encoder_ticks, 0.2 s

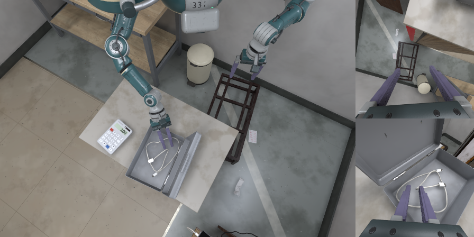R joints 58 40 -91 68 -149 28 61, 518 -240 1068, 68 6 -73, 8 -100 -1, 22. L joints 80 40 -82 105 83 -90 -136, 344 132 1208, 3 -6 -100, -34 -94 5, 80. Torso joints 835. Camera 742 -235 1968, -35 7 -94, 25 97 -2
2706,2504,1010,2819,353,2362,2740,22,2959,2503,1116,3241,2994,1027,501,80,835

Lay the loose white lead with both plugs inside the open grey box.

2716,2635,1043,3063,321,2480,2777,22,2959,2503,1116,3242,2994,1027,501,80,835
